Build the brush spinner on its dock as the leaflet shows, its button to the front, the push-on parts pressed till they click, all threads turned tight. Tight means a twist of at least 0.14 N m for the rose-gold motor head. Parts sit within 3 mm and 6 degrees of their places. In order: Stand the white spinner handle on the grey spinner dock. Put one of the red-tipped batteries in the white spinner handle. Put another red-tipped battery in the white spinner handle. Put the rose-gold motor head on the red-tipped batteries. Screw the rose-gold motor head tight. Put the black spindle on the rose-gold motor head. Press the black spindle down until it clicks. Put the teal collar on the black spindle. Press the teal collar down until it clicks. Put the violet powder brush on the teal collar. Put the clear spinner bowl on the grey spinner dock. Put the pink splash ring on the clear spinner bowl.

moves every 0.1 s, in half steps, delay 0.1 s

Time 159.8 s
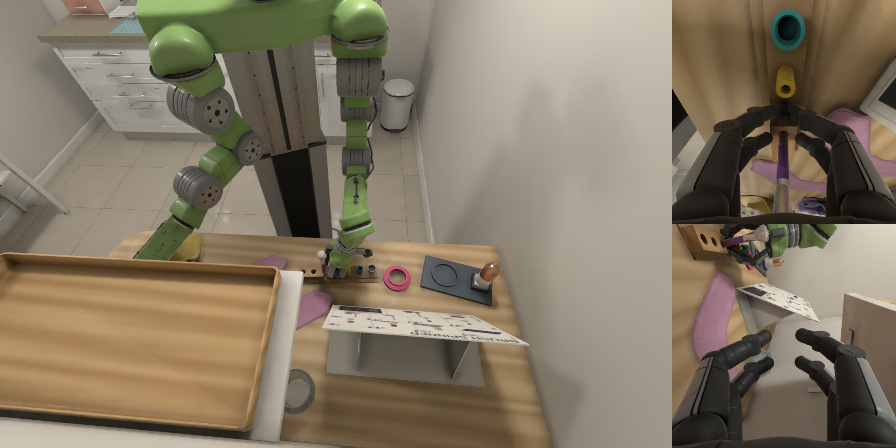C554 R421685322599509486507401486025t518479646i518521647m482521647r482479646e401649388 L488718360470596500501500400008t518512647i518487648m482479646r482522647e510672436

Lt500488495i500519492
Lt500486494i500520490
hold
hold
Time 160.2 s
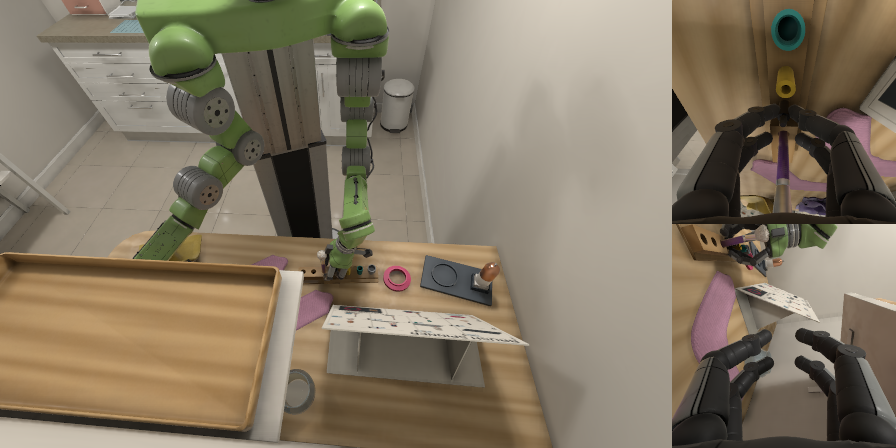C554 R421685322599509486507401486025t518479646i518521647m482521647r482479646e401649388 L488718360470596500501500400007t518511647i518488648m482479646r482522647e510672436

L500494503
L501486502
L504474502
L510464500499498498500
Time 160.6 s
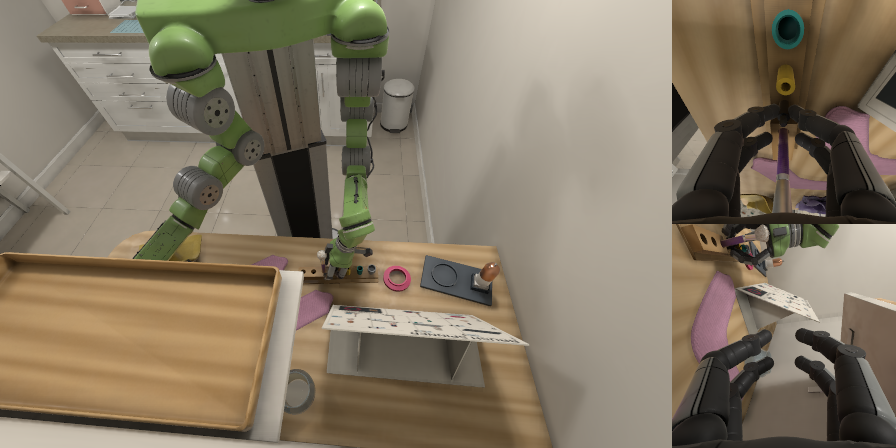C554 R421685322599509486507401486025t518479646i518521647m482521647r482479646e401649388 L489716360470596500501500400007t518511647i518488648m482479646r482522647e510671436

L530454498499492498500
L555448497499484498500
L583446495498474497500
L605450491496466495500
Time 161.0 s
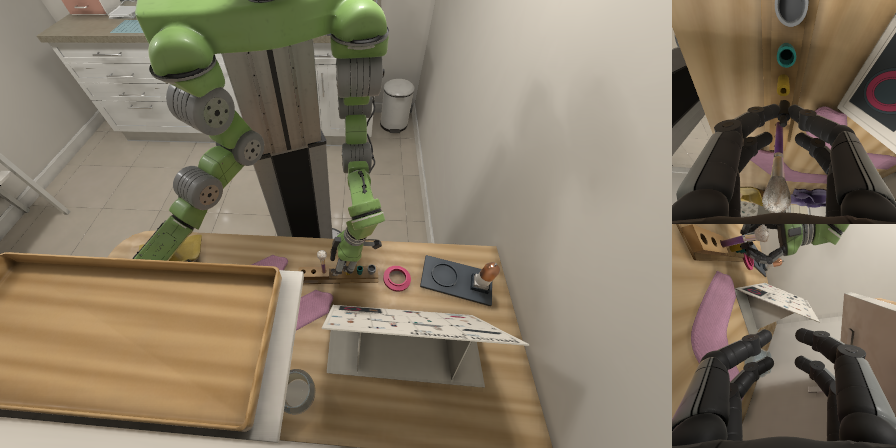C554 R420685322599509486507401486025t518479646i518521647m482521647r482479646e401649388 L497706359472596496509499400007t518511647i518488648m482479646r482522647e510668436

L619454488496460495500
L625460486498458497500
L629464483498456497500
L630466482498454497500
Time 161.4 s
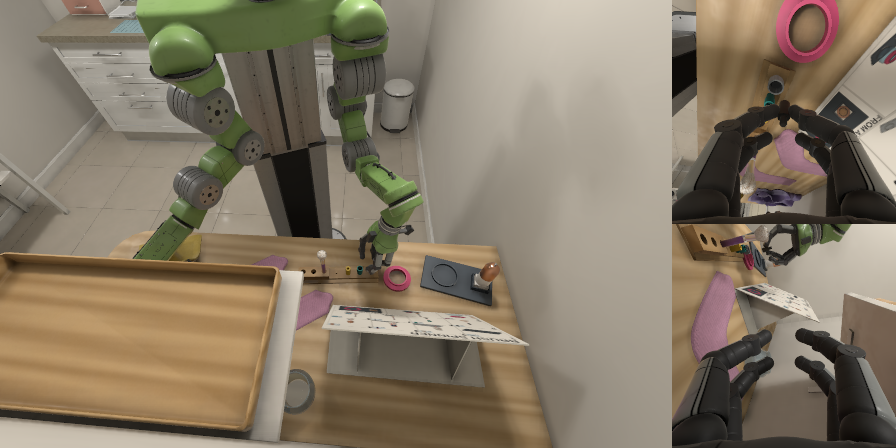C554 R421685322599509486507401486025t518479646i518521647m482521647r482479646e401649388 L522697356476596487537497407007t518511647i518488648m482479646r482522647e512663434

L630468482498452497500
L630470482496452498500
L632470481497452500500
L633468483500452500500
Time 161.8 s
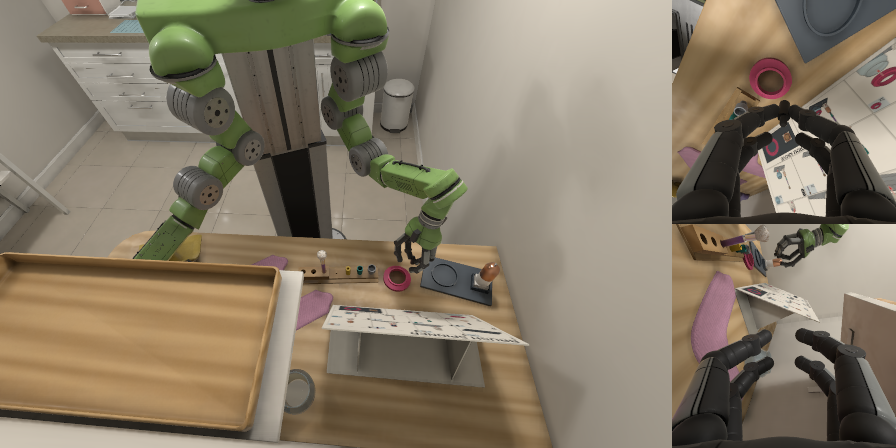C554 R421685322599509486507401486025t518479646i518521647m482521647r482479646e401649388 L549691352482596478566495425007t518511647i518488648m482479646r482522647e519660426

Re500502500 L631468484500452500500e558462461
L631468484498452501500
L630468482500452503500
L630470485502452503500
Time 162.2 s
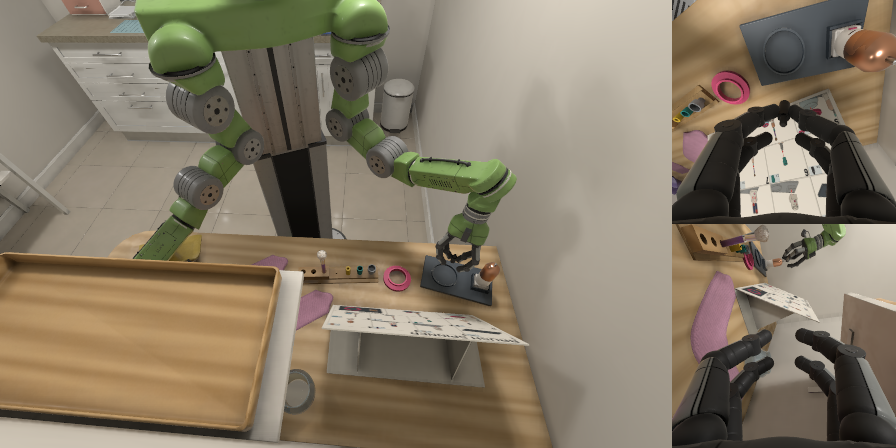C554 R421685322599509486507401486025t518479646i518521647m482521647r482479646e401649388 L577684349488596473587497452007t518511647i518488648m482479646r482522647e531652418

L618474486501456502500
L603482489500460503500
L574494493498470501500
L548504495500482500500
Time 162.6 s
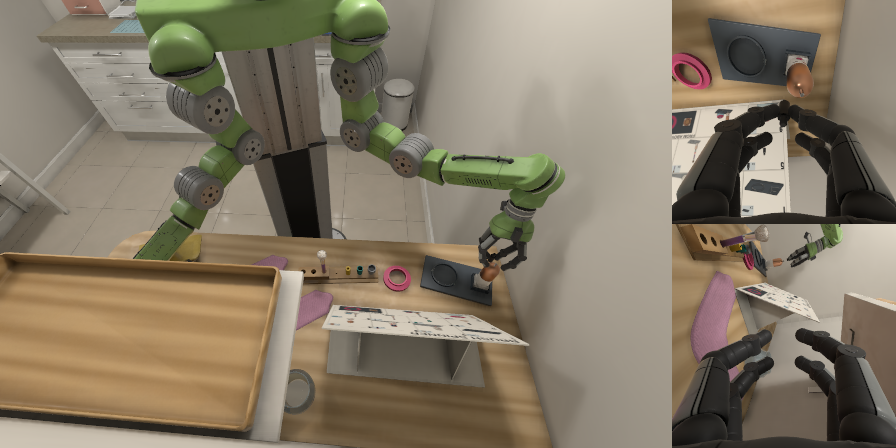C554 R421685322599509486507401486025t518479646i518521647m482521647r482479646e401649389 L601680346493596472598501480007t518511647i518488648m482479646r482522647e546645410

L522510496499490498500
L506508498499496498500
L498504501
hold
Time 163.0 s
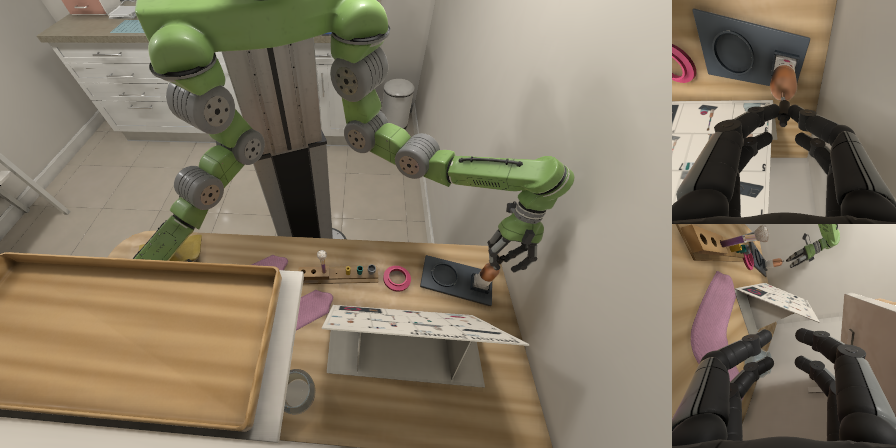C554 R421685322599509486507401486025t518479646i518521647m482521647r482479646e401649389 L605682345495596471599501486007t518511647i518488648m482479646r482522647e550644409

hold
L498500501
hold
L496500501
hold
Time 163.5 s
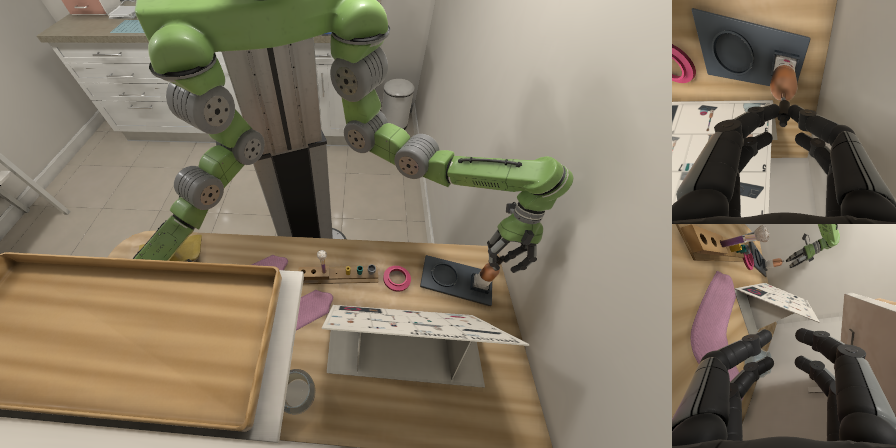C554 R421685322599509486507401486025t518479646i518521647m482521647r482479646e401649389 L605682345495596471599501486007t518511647i518488648m482479646r482522647e550644409

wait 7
L500498503
L500496503
hold
hold
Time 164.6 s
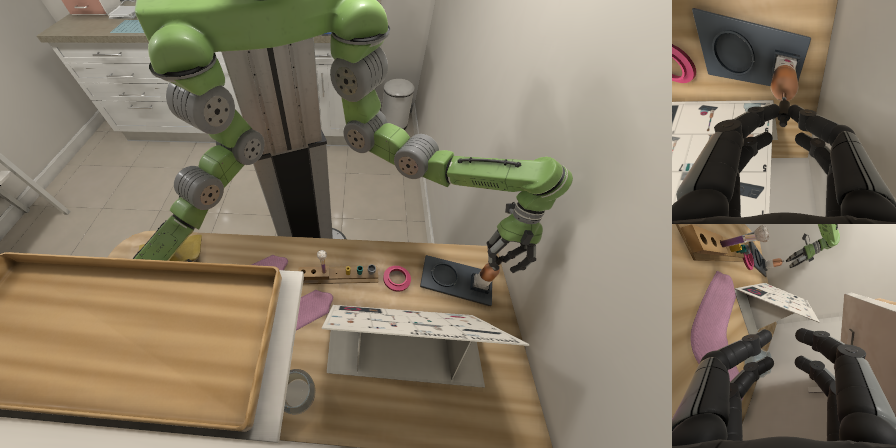C554 R421685322599509486507401486025t518479646i518521647m482521647r482479646e401649389 L605682345495596471599501486007t518511647i518488648m482479646r482522647e550644409

hold
L500502503501500502500
L500506503502500503500
L500510503501500504500
L500510500
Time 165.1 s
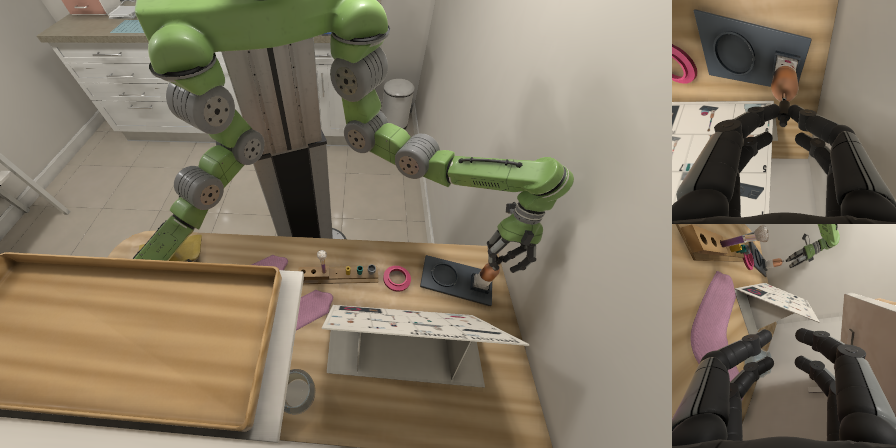C554 R421685322599509486507401486025t518479646i518521647m482521647r482479646e401649389 L605683345494596472599502486007t518511647i518488648m482479646r482522647e550644409

L500508500
L498508501500500500500
L500508503
L500508503
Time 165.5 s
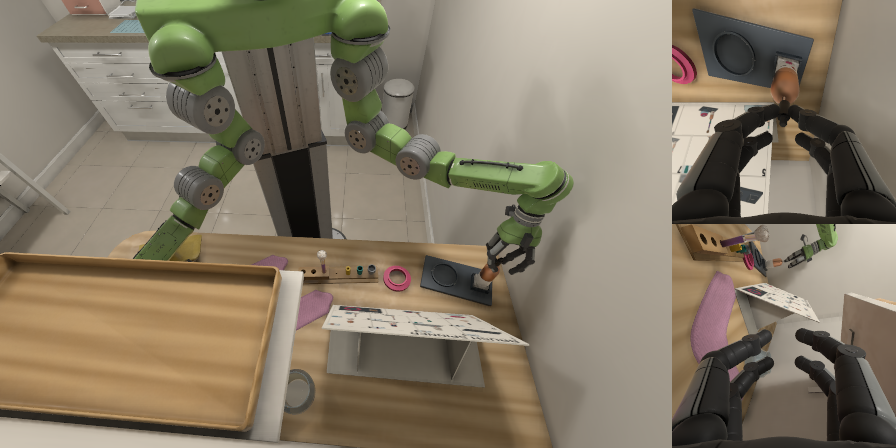C554 R421685322599509486507401486025t518479646i518521647m482521647r482479646e401649389 L605685345492596472599504486007t518511647i518488648m482479646r482522647e551645409

L498508501
L498510501
L498508501
L500504503
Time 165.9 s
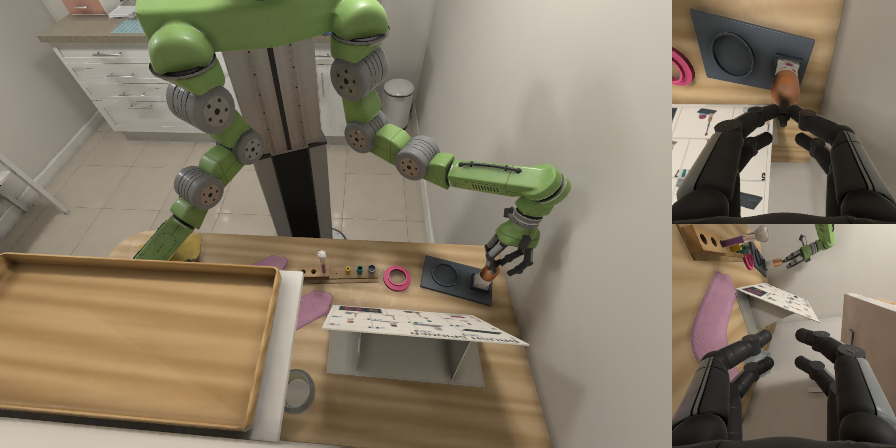C554 R421685322599509486507401486025t518479646i518521647m482521647r482479646e401649389 L605687345492596472599504486007t518511647i518488648m482479646r482522647e551646409

hold
hold
hold
Lt500499500i500501500
L498504501t500501500i500501500
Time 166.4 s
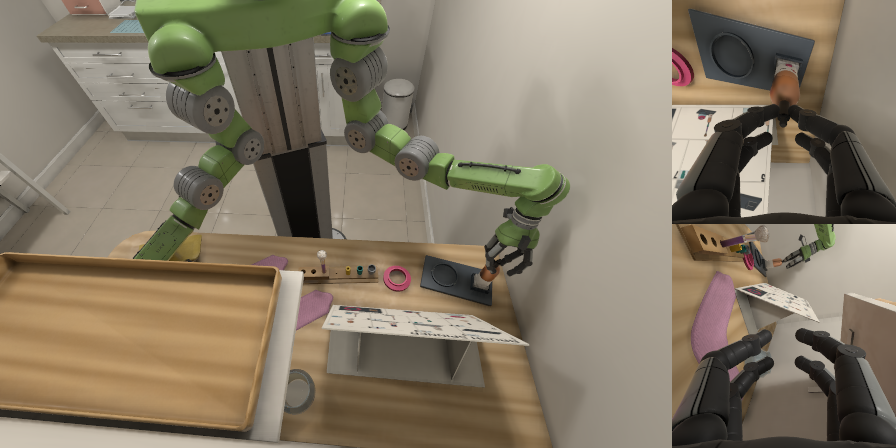C554 R421685322599509486507401486025t518479646i518521647m482521647r482479646e401649389 L605687345493596472599503486007t518511647i518488648m482479646r482522647e551646409

Li500499500m500499500r500501500
Lt500501500m500498500r500502500
Lt500502500i500498500m500497500r500503500
Lt500503500i500498500m500496500r500504500
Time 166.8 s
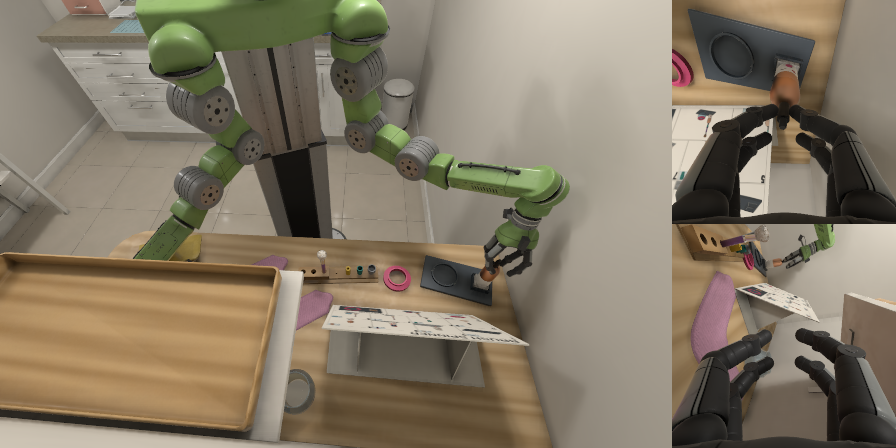C554 R421685322599509486507401486025t518479646i518521647m482521647r482479646e401649389 L605688345492596472599504486011t518513647i518486648m482477646r482523647e550646409

Lt500512499i500488499m500491500r500509500
Lt500516499i500484498m500487500r500513500
Lt500516500i500484499m500486500r500514500
Lt500509500m500492500r500508500
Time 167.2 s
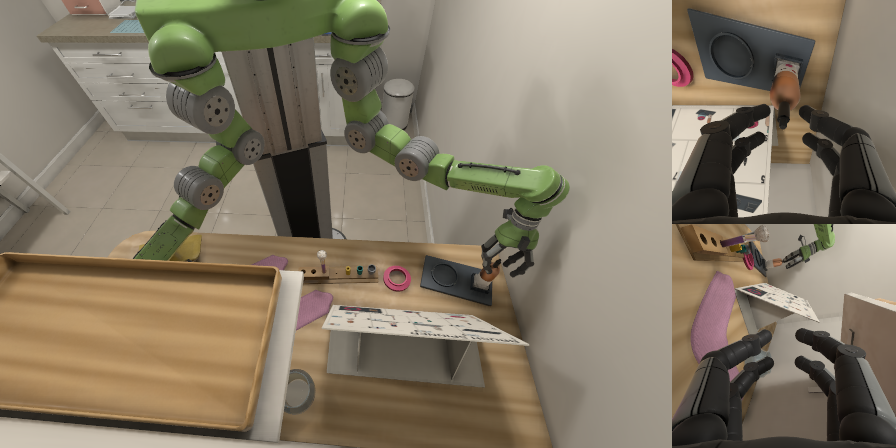C554 R421685322599509486507401486025t518479646i518521647m482521647r482479646e401649389 L605688345492596472599504486037t518527647i518474647m482467647r482533647e550646409

Lm500498500r500502500
Lm500502500r500498500
L500500503m500503500r500496500
L500500503502500499500m500504500r500496500
L499504506506500498500r500496500
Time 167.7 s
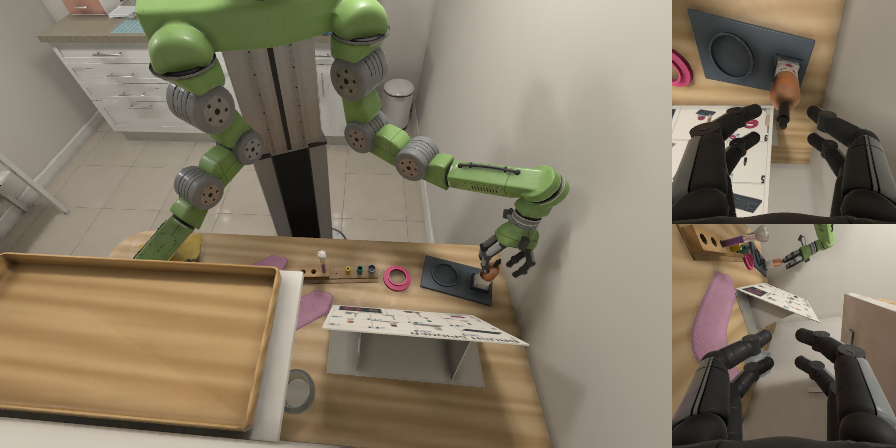C554 R421685322599509486507401486025t518479646i518521647m482521647r482479646e401649389 L605688345492596472599504486050t518533647i518467647m482463647r482537647e550646409

L499506506510500497500
L499510506515500497500
L499510506518500494500m500501500
L497512507521500495500
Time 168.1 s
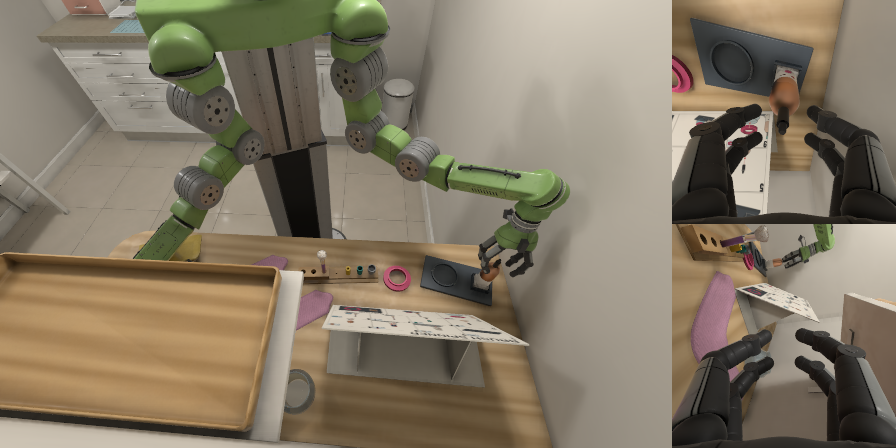C554 R421685322599509486507401486025t518479646i518521647m482521647r482479646e401649389 L605690346494598479599503486050t518533647i518467647m482466647r482534647e551646407

L499512508521500495500
L499514508520502493500
L500518507518502494500
L499526506514500495500
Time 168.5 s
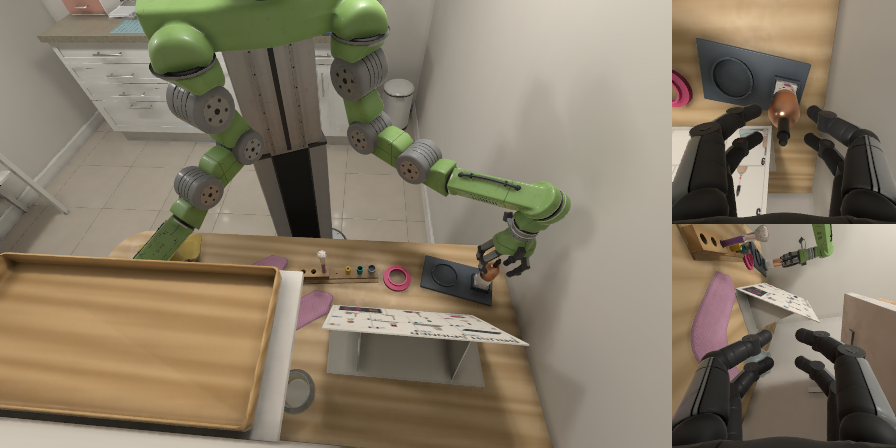C554 R421685322599509486507401486025t518479646i518521647m482521647r482479646e401649389 L605693348498600494599501486050t518533647i518467647m482467647r482533647e550644403

L498536504
L498544504502500499500
L500546503
L498540501
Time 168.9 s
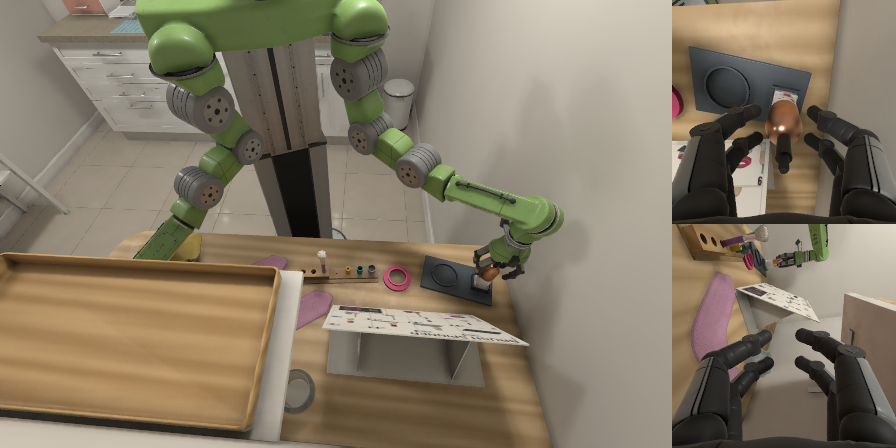C554 R421685322599509486507401486025t518479646i518521647m482521647r482479646e401649389 L605701349500600500599500486050t518533647i518467647m482467647r482533647e550647402

L498528501500500500500
L498516501
hold
hold
